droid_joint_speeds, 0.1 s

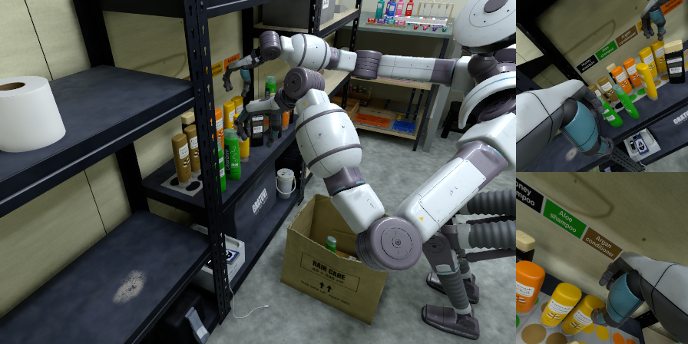R joints 126 13 -68 62 39 -73 49, 1080 9 833, 17 -1 -99, 98 -5 17, 55, tips 21 20 153, 30 96 155, 6 96 155. L joints 84 56 -16 117 51 -89 31, 782 379 845, 15 0 -99, -99 1 -15, 60, tips 21 -17 153, 30 -98 154, 6 -98 154. Torso joints 165. Base. Camera 350 1212 1339, 38 -74 -55, -89 -46 0

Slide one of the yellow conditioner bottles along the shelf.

[-0.07, 0.02, -0.01, 0.04, -0.04, 0.04, 0.03, 0.53, 0.000, 0.000, 0.000, 0.000, 0.000, 0.000, 0.000, 0.000, 0.000, 0.00, 0.00, 0.00, 0.00, 0.00, 0.00, 0.00, 0.49, 0.000, 0.000, 0.000, 0.000, 0.000, 0.000, 0.000, 0.000, 0.000, 0.000, 0.000, 0.000, 0.00]
